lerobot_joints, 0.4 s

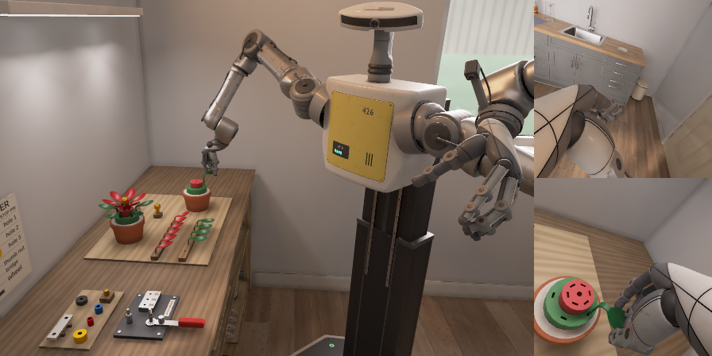R joints 58 121 -118 111 -139 41 -57, 176 -724 165, -5 0 -100, 10 -100 -1, 15, tips 15 31 135, 26 77 136, 6 48 125, -13 67 132. L joints 2 75 48 130 -113 100 -72, 457 450 548, 68 -37 -63, -37 -92 13, 104, tips 9 10 133, 25 -112 135, 6 -113 135, -11 -113 131. Torso joints 827. Base. Camera 986 729 785, -56 -74 -37, -80 60 2
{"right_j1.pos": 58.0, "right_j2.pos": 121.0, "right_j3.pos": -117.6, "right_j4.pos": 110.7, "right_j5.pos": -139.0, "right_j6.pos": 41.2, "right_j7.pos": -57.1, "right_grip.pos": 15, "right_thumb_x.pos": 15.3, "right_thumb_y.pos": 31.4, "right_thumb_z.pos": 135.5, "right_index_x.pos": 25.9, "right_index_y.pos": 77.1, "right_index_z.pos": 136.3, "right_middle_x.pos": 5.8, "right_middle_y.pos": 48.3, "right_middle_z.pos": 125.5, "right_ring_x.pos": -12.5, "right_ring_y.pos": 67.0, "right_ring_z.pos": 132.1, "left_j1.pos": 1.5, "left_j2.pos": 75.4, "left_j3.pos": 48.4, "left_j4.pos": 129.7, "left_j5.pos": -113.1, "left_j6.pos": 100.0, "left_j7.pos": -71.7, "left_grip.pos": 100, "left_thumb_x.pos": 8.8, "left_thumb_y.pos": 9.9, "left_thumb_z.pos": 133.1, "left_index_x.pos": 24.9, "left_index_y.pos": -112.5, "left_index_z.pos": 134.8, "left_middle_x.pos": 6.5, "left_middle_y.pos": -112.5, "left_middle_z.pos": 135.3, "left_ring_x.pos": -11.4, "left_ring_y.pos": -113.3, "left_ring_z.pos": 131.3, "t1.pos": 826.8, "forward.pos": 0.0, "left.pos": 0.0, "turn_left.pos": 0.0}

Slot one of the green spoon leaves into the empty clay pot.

{"right_j1.pos": 57.8, "right_j2.pos": 119.3, "right_j3.pos": -118.5, "right_j4.pos": 110.2, "right_j5.pos": -140.6, "right_j6.pos": 41.3, "right_j7.pos": -54.7, "right_grip.pos": 0, "right_thumb_x.pos": 16.0, "right_thumb_y.pos": 36.9, "right_thumb_z.pos": 134.5, "right_index_x.pos": 25.4, "right_index_y.pos": 74.4, "right_index_z.pos": 135.8, "right_middle_x.pos": 6.1, "right_middle_y.pos": 48.1, "right_middle_z.pos": 125.2, "right_ring_x.pos": -11.8, "right_ring_y.pos": 65.4, "right_ring_z.pos": 131.4, "left_j1.pos": 1.5, "left_j2.pos": 75.4, "left_j3.pos": 48.4, "left_j4.pos": 129.7, "left_j5.pos": -113.1, "left_j6.pos": 100.0, "left_j7.pos": -71.8, "left_grip.pos": 100, "left_thumb_x.pos": 8.8, "left_thumb_y.pos": 9.9, "left_thumb_z.pos": 133.1, "left_index_x.pos": 24.9, "left_index_y.pos": -112.5, "left_index_z.pos": 134.8, "left_middle_x.pos": 6.5, "left_middle_y.pos": -112.5, "left_middle_z.pos": 135.3, "left_ring_x.pos": -11.4, "left_ring_y.pos": -113.3, "left_ring_z.pos": 131.3, "t1.pos": 826.8, "forward.pos": -0.1, "left.pos": 0.1, "turn_left.pos": 0.0}
